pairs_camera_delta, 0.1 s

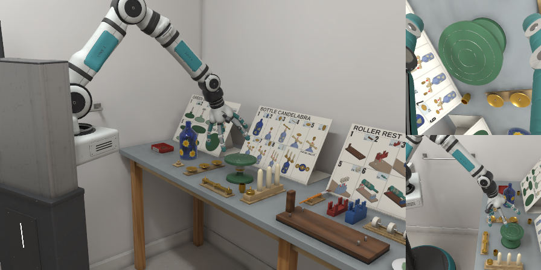R 111 7 1565, 34 84 43, -74 -3 67, 158, tips 0 -90 147, 85 -28 147, 53 73 147, -53 73 147, -85 -28 147. Camera 601, 1 -97 -25

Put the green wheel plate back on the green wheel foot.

done
